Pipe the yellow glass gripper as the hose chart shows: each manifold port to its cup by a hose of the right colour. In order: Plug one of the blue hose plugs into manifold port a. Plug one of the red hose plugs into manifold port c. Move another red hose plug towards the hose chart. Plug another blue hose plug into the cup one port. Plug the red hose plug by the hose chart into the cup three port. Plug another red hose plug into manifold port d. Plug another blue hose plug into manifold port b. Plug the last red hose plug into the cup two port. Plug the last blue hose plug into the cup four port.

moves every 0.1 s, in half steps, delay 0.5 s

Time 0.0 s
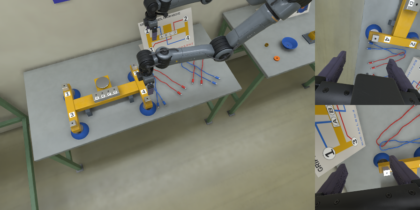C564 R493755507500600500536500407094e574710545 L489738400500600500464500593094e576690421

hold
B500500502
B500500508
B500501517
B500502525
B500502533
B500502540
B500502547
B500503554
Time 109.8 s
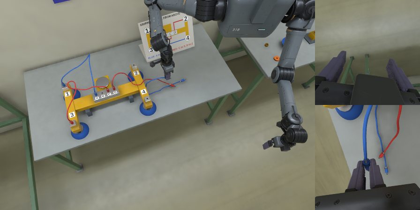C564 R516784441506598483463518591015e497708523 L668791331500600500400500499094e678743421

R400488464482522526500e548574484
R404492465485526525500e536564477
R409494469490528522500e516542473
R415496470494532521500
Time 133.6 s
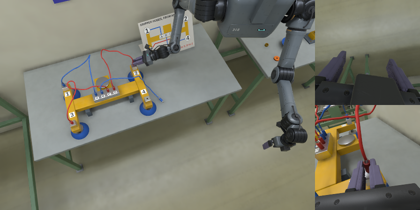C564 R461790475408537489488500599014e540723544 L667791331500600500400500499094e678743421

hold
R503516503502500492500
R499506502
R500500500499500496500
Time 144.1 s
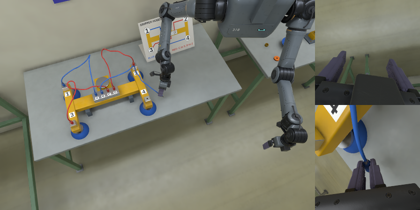C564 R508814427479591465509537592015e518730528 L668791331500600500400500499094e678743421

R489474495499480533500e496504493
R489472493499480533500
R488470492501482534500
R486468490501484534500
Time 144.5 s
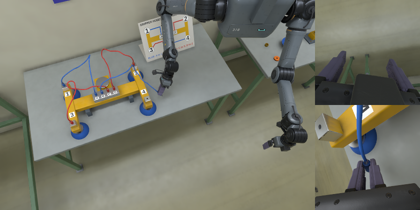C564 R506809426465584458484539591015e514723530 L668791331500600500400500499094e678743421

R489466487503482534500
R489462487505482535500
R488458484505484535500
R486456482506486533500
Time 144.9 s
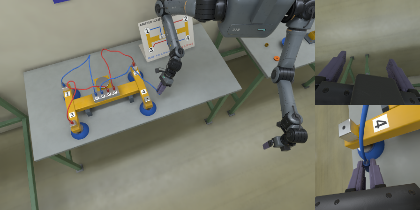C564 R504803425453574451461532586015e512723528 L668791331500600500400500499094e678743421

R489454480507488529500
R490456483506490522500
R494464486504494516500
R496478493502496509500
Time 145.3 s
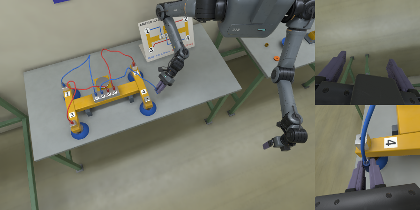C564 R502795423442562446443518581015e513727526 L668791331500600500400500499094e678743421

R499494498501498504500
hold
hold
hold
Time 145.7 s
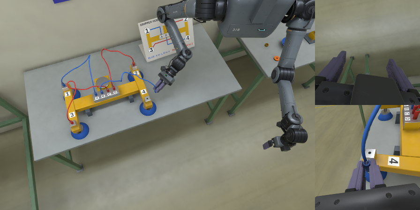C564 R500787419436553444435503576015e515730524 L668791331500600500400500499094e678743421

hold
R483500487
R463500475498500501500
R453504468497500503500
R453508468497500503500
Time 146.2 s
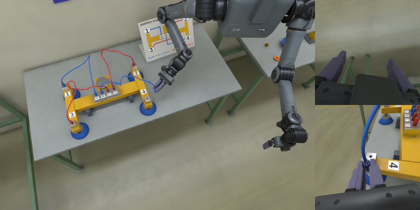C564 R499784418435551443434500575015e515731524 L668791331500600500400500499094e678743421

R465512476
R477514485
R489512495
R498510499
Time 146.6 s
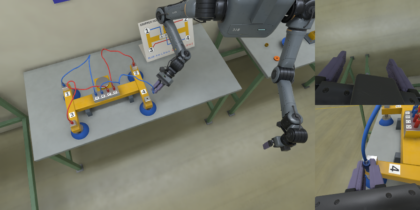C564 R495784415435550443434500575015e513730522 L668791331500600500400500499094e678743421

R502508501
R502506501
R500506500
R500508500
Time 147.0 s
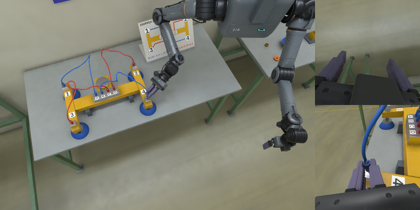C564 R487787410434548442434500575015e508729518 L668791331500600500400500499094e678743421

R499508502
R501508502
hold
R502506501
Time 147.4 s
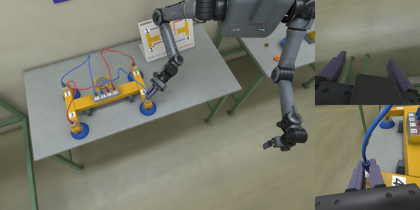C564 R487788410434548442434500575015e509730517 L668791331500600500400500499094e678743421

hold
hold
R501510502
R501514502
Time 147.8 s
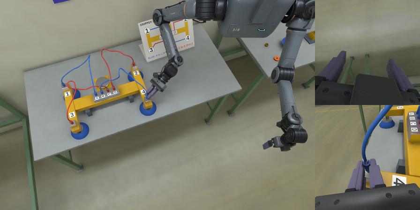C564 R487790410434547442434500575015e509730517 L668791331500600500400500499094e678743421

R501520502
R503522505502502499500
R503526505504502499500
R502530507507500498500
R502522507
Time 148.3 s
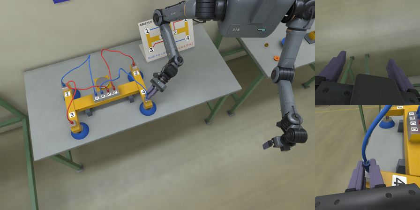C564 R487790410434547442434500575015e509731517 L668791331500600500400500499094e678743421

hold
hold
R501514504505500497500
R502506501502500499500
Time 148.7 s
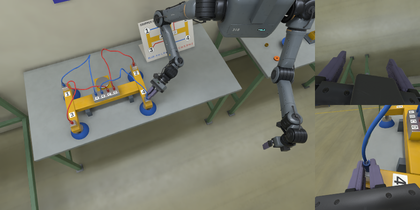C564 R487793410433546442435500576015e511733517 L667791331500600500400500499094e678743421

R500500500501500498500
R501496498500500500500
hold
hold
R501496498498500499540
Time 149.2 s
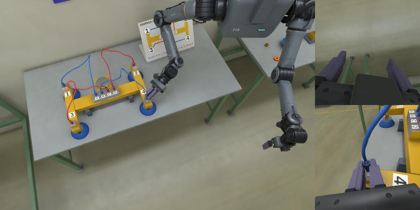C564 R487793410433546442434500575015e511732517 L667791331500600500400500499094e678743421

R501496498498500499540
R501496498498500499540
R501496498499500502540
R501496498499500502540
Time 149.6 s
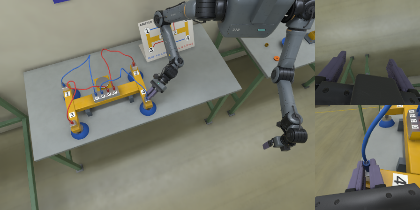C564 R487793410433547442434500576015e510732516 L668791331500600500400500499094e678743421

R502500501500500500534
R499502502
hold
hold
hold
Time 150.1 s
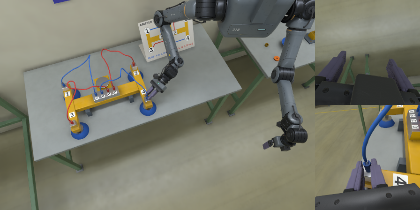C564 R486792409433546442435500576026e510732516 L668791331500600500400500499094e678743421

hold
hold
R512492510
R523484521
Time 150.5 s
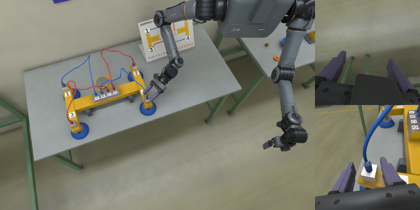C564 R487792409433546442435500576056e510732516 L668791331500600500400500499094e678743421

R533478532498502501500
R541474538496506505500
R551472549495510511500
R558474560494510513500e595524547
R559476566496506507500e604502566
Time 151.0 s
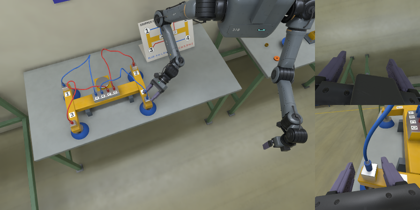C564 R488791411433546442435500576060e511732517 L668791331500600500400500499094e678743421

R556480567e583474568
R551482564501496496500e539452561
R544486558504492493500
R532496548505490491500
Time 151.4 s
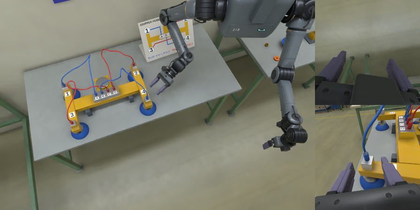C564 R498785421428541444438499579060e519734523 L668791331500600500400500499094e678743421

R523502537505492491500
R511502520
hold
hold
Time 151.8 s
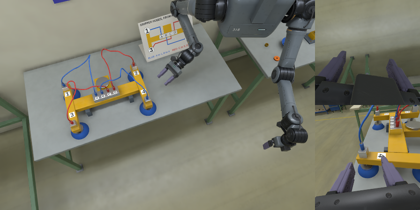C564 R509781434428541444439499579060e536730537 L668791331500600500400500499094e678743421

hold
hold
hold
hold
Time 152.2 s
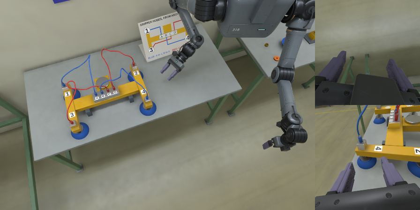C564 R514780442433547442435500576060e533720544 L668791331500600500400500499094e678743421

hold
hold
hold
hold
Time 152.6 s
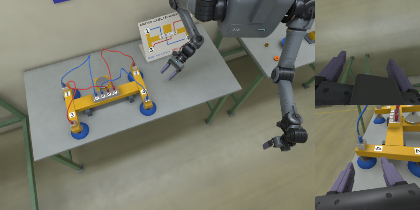C564 R514780442433546442435500576060e533720544 L668791331500600500400500499094e678743421

hold
hold
hold
hold
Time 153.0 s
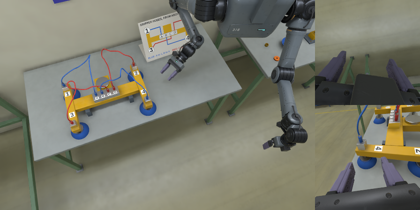C564 R514780442433546442435500576060e533720544 L668791331500600500400500499094e678743421

done
